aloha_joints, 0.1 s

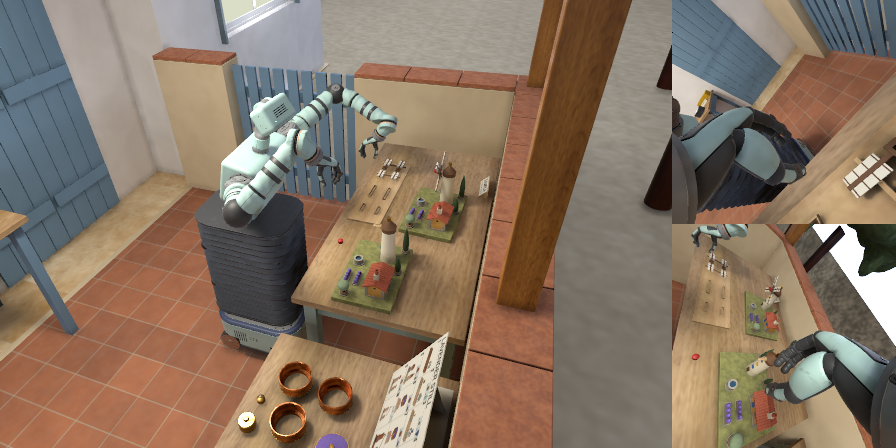R joints 109 86 -44 100 149 -109 42, 472 -232 402, 0 0 -100, 71 71 0, 23, tips 12 21 105, 20 57 105, 6 57 105. L joints 130 91 -130 96 -103 128 -33, 411 440 129, 4 -5 -100, 100 -6 4, 37, tips 13 -15 104, 20 -64 105, 6 -64 106. Torso joints 149. Base. Camera 978 -1460 1231, -30 74 -60, 94 34 -4
[2.264, 1.590, -2.264, 1.668, -1.799, 2.227, -0.577, 0.46, 0.013, -0.015, 0.104, 0.020, -0.064, 0.105, 0.006, -0.064, 0.106, 1.908, 1.492, -0.775, 1.744, 2.605, -1.899, 0.729, 0.28, 0.012, 0.021, 0.105, 0.020, 0.057, 0.105, 0.006, 0.057, 0.105, 0.149, 0.000, 0.000, 0.000]

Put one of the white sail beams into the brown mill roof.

[2.257, 1.597, -2.269, 1.662, -1.865, 2.292, -0.599, 0.47, 0.013, -0.014, 0.104, 0.020, -0.065, 0.105, 0.006, -0.064, 0.106, 1.906, 1.492, -0.775, 1.745, 2.604, -1.897, 0.728, 0.29, 0.012, 0.021, 0.105, 0.020, 0.057, 0.105, 0.006, 0.057, 0.105, 0.150, 0.000, 0.000, 0.000]
